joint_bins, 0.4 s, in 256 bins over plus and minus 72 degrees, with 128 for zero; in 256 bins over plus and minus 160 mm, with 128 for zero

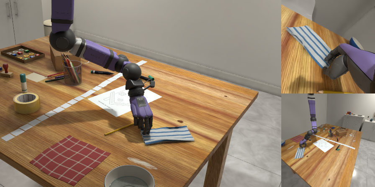R joints -100 -12 85 61 -45 24, 139 288 15, 3 1 -100, 94 34 4, 19, tips 15 31 121, 24 65 123, 6 65 122, -8 32 78, -19 32 70. Torso joints 414. Base. Camera 1188 178 727, -88 7 -46, 5 100 6

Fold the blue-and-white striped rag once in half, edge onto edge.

130 128 128 127 128 127 9 129 133 126 127 125 128 128 126 127 128 127 124 130 127 123 128 128 128 128
